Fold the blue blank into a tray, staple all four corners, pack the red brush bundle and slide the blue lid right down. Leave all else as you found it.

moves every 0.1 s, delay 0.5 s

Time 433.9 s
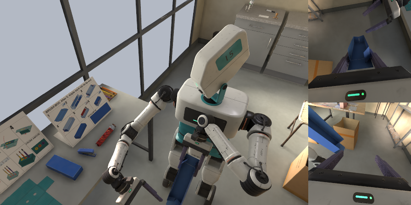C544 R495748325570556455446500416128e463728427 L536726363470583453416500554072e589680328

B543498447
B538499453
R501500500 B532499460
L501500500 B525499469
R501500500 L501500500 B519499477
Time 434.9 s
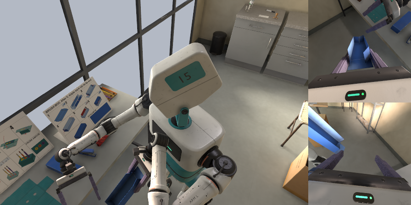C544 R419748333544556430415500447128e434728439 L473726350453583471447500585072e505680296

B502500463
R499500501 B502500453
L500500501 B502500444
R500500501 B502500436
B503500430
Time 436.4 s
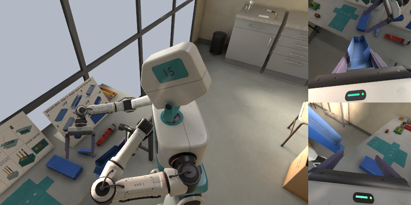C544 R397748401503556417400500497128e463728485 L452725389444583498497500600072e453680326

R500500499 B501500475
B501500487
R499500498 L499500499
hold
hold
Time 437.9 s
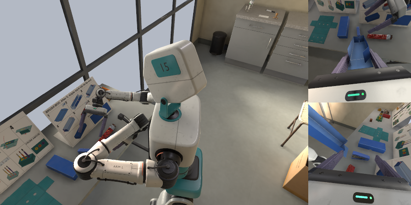C544 R401748439480556419403500524124e487728502 L446732411443581513523501597072e435677347

R498506492500500500460 L507515499
R498506492500500500460 L505516499500500499500
R498506492500500500474 L498510500499500495500
R498507492 L490502502498500490500
R498507492 L484495503497500486500
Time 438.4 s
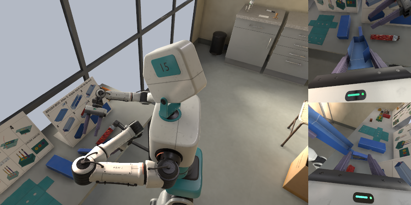C544 R401749438480556420403500524054e487728501 L440742409442580512522501597072e435675341

R498507493 L481490504496500484500
R498506493 L480488505497500484500
R498506492500499500500 L480489505497500484500
R498506492 L480491505497500484500
R498506493 L479492505497500484500
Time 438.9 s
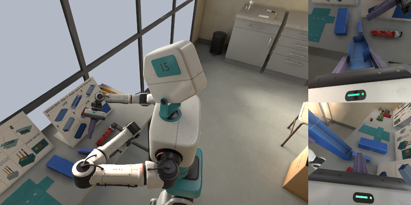C544 R400752434480556419403500524000e486729499 L438746410450586510522501597072e434678340

R499506493 L478492505497500484500
R499507493 L477493505497500485500
R498507494 L479494505497500488500
R498506495 L481496505497500490500
R499506494 L485497503498500493500
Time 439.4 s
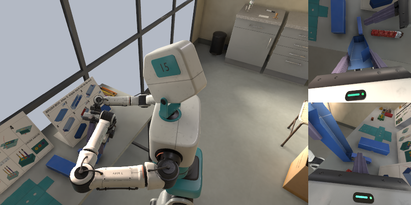C544 R399756429481556419403500523000e485730496 L428741412479598504523501597072e435676334

R499506494 L488498502499500495500
R499505495 L490499502499500496500
R500504496 L491500502499500497500
R500504497 L492500502499500497500
R500505497 L493500501499500497500
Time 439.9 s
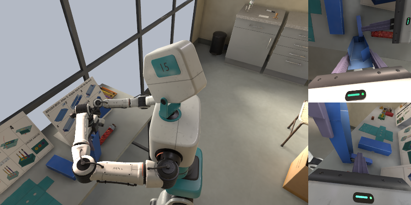C544 R398759426481556419403500523000e484731494 L417738415505600498523501597072e434677344

R501508497 L495501501
R502511498
R501514499
R501517500
R500518500
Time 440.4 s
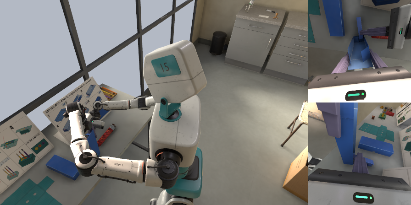C544 R398762424481556419403500523000e484732492 L412737416513599496523501597072e435677350

R501519501
R503521502
R505526503 L500500500500500499500
R506531504 L499500500
R506535505
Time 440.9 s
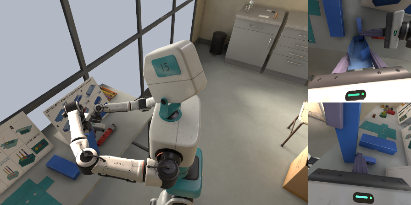C544 R398768423481555419403500523000e485734491 L411737416513599496523501597072e435677352

R506534505
hold
hold
R506535504
R506533504
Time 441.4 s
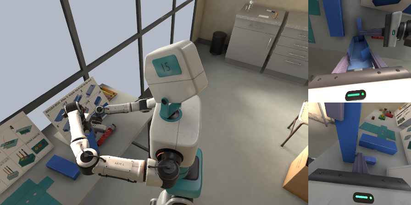C544 R398770422479551417403498523000e486735490 L411737416513599496523501597072e435677352

R505526504
R504518503
R503509502
R502502501
R500490500
R499480500e495493502 L501499500
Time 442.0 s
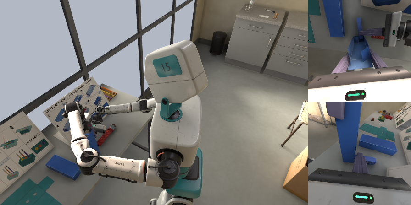C544 R398770422479550416403497523000e486736490 L411737416512599496523501597072e435677352

R499483501 L507500498
L512500498
R500499500 L511500506
L507500515
L503501518
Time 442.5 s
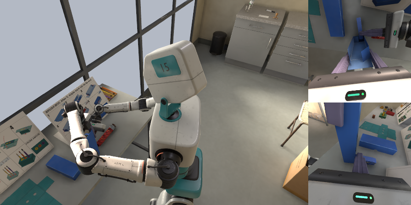C544 R398767423481555419403500523000e485734491 L411737416513599496523501597072e435677352

L500501516
L494500510
R500501500 L490500505
R500506500 L492501502
R501511500 L497502501
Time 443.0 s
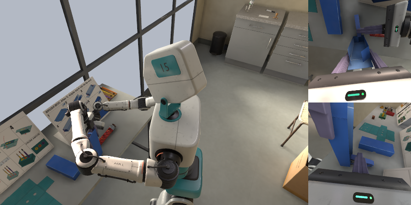C544 R398762423481556419403500523000e484732492 L415737419514599496523501597072e435677353

R501514499 L500502500
R501517500
R501519500
R502519501
R503521502
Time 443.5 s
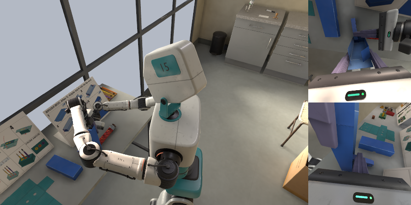C544 R398763423481556419403500523000e484733492 L413737424514599496523501597072e436677359

R504526503
R505531504
R506535505
R506534504 L499500500499500499500
hold
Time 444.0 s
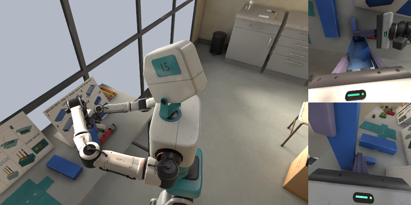C544 R398769422480554418403499523000e485734490 L413737424513599496523501597072e436677359

hold
R505526504
R504518503
R502509502
R502502501
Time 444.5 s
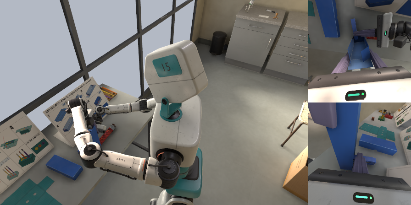C544 R398770422479550416403497523000e486735489 L413737424513599496523501597072e436677359

R501490501 L499499500
R499479502 L500499500
R500477511 L507499498
R503482521 L514498496
R504484526e505496512 L517498496
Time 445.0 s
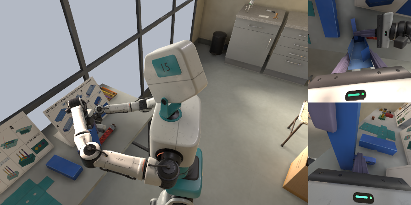C544 R398769423480553417403499523000e486735490 L413737424513599496523501597072e436677359

R505484525500500500540 L517496495500500500500
R510487523500500500540 L520484488501500504500
R515488522500500500540 L521473481502501507500
R519489520500500500540 L515478482504506507500
R519489519500499500540 L506489487504512505500
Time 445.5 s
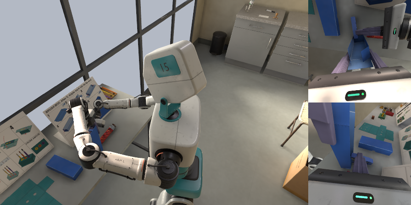C544 R399760427481556419403500523000e485731495 L416736423513599495523501597072e436677357

R517490520500499500540 L501496491505516504500
R518489520499500499540 L499498493505517504500
R519489520499500500533 L499499492505517504500
R518489520 L499499492505517504500
R518489520 L498499492506517505500
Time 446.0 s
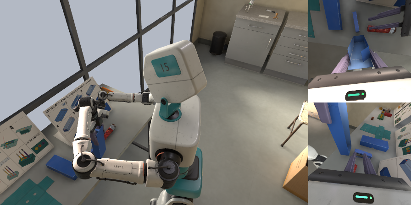C544 R405752440480556420403500524038e491730504 L425728416504600499527500596072e435672344

R518490520 L498500492505516505500
R518489518 L499500492505516504500
R517489514 L499499492505517504500
R514492508 L499499492506517505500
R510494503498499500500 L499499492506517505500
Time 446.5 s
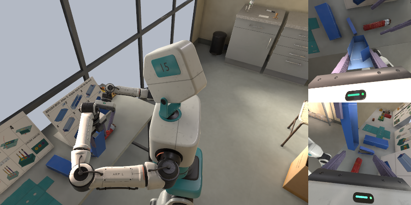C544 R415746451480556419403499524110e500729512 L425726412497600509556494583072e435673332

R506496500497499500500 L499500493505517504500
R504497499496499500500 L499501494505516504500
R503497498496499500500 L500501494505516504500e508504479
R503497497497500501500 L500501494505517505500e508505481
R504497497497500501500 L500500495506517505500
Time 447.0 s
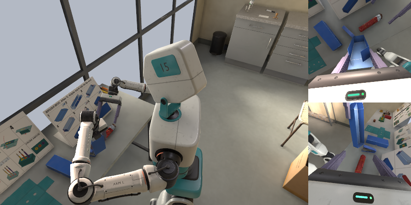C544 R424741459480556419403499523110e509726519 L425726407492598521579493560072e437677320

R504497498496499501500 L500501496506516504500
R503497497496499501500 L500502496507515504500
R503498496497499500500 L500502497509513503500
R504498496497499500500 L500503498513509501500
R504497496496500501500 L500503499517506500500
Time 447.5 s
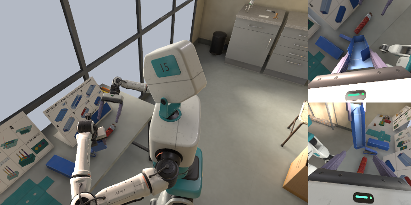C544 R427739458481550416403500522110e511727519 L424726404493594533595496532072e441680310

R503497495496500501500 L501503500518505499500
R503497495497499501500 L501503501518504499500
R503497496497499500500 L500504501518504499500
R503497496496500500500 L500504501518504499500
R503497496496500501500 L500504502518504499500
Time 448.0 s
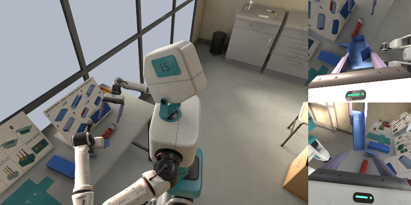C544 R429737457481545412402500521110e513729519 L424727402497587549600499506072e447687299

R503498496497499501500 L500504503518504499500
R503497495497499501500 L500505502518504499500
R504497495496499501500 L500505501518504499500
R504497496496499501500 L500504501518504500500
R503497496496500500500 L501504502518504500500
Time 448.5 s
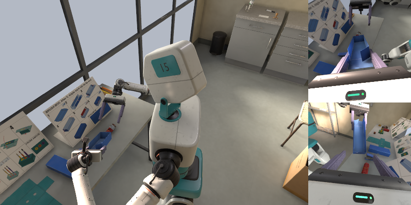C544 R430735454481538410402500520110e515731518 L425729402504565576600497497072e459697287

R503497495497500500500 L501504501518504499500
R503498495497499501500e502506494 L501504501517504499500
R502499498 L500502500510503500500
R501500500499500500500
L500500501500500501500
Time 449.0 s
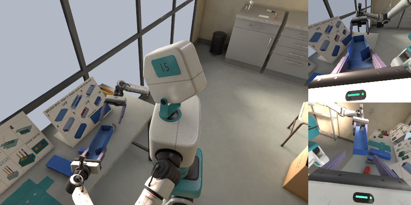C544 R432734452482532407402500519110e517733517 L425731403512536592599498489072e466708284

hold
hold
R497500488
R495499476
R494499471
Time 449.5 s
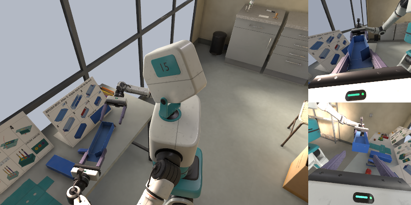C544 R434733450482527406402500519110e518735515 L425732403517514597598500483072e469718288

R494499473500499500500
R495500473
R495499475
R498499484
R499500495
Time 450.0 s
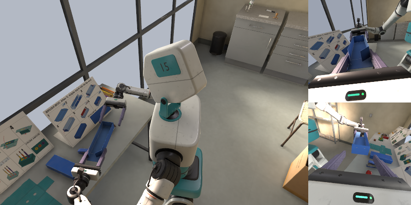C544 R433733445482527405402500518110e516736513 L425732404517515597599500483072e469718288

hold
R500500500499500500460
R500500500500500500460
R500500500500500500460
hold
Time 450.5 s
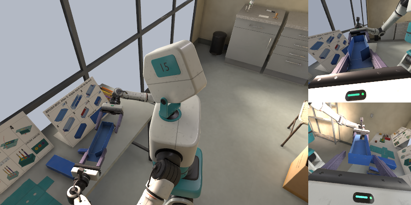C544 R430732432483527405402500517110e511738509 L425732403517515597599500483072e469718288

R500500500500500500475
L501500500
hold
hold
hold
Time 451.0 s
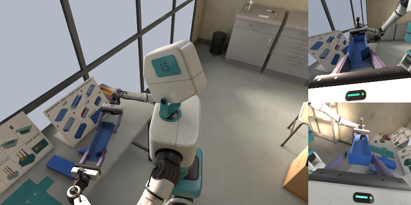C544 R430732432483527405402500518089e511738509 L425732403517515597599500483072e469718288

R500500500500501500490
L500500500500501500517
L500500500
R499500501500500500500
hold
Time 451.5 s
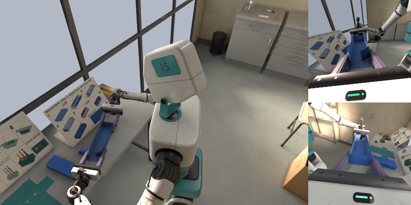C544 R430732432484527405401500517072e511738509 L425732403517515598599500483072e469718287

hold
hold
L500500499499500500500
L499499494494500501500
L498498487488500502500
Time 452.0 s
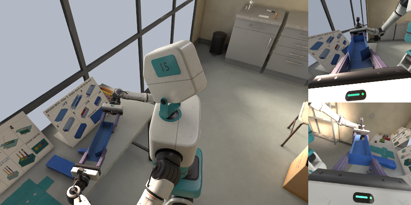C544 R430732432483527405402500518072e511738509 L425732404517515597598500482084e469718288

L498496484485500502500
L497496483484500502500
L497497483484500503500
L497497483485500503500
L498496483485500503500
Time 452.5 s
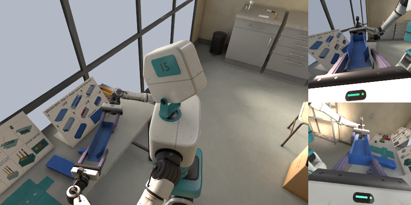C544 R430732432483527405402500518072e511738509 L425733402517518597598500482089e469716287

L498496484486500502500
L498498490491500501500
hold
hold
L500500500
